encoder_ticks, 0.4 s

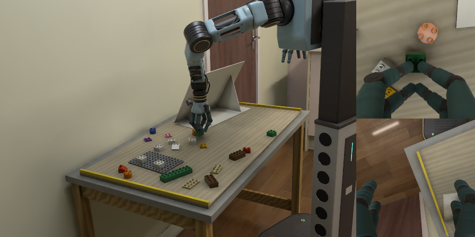R joints 71 82 -84 130 79 -82 -41, 353 -298 1048, 0 0 -100, 0 100 0, 112, tips 19 -66 131, 19 66 131, -19 66 131, -19 -66 131. L joints 68 60 -118 95 -111 45 -42, 377 333 823, 0 0 -100, 4 -100 0, 5, tips 19 11 130, 19 -11 131, -19 -6 128, -19 6 129. Torso joints 849. Base. Camera -945 1427 1465, 76 -56 -32, -61 -79 -7
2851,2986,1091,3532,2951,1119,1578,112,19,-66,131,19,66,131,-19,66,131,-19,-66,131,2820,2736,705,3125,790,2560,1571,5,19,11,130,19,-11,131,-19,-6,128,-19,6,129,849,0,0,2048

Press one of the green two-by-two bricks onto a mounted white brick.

2851,2986,1091,3532,2951,1119,1578,112,19,-66,131,19,66,131,-19,66,131,-19,-66,131,2849,2905,709,3181,838,2568,1448,0,19,3,128,19,2,126,-19,0,126,-19,0,126,849,0,0,2048
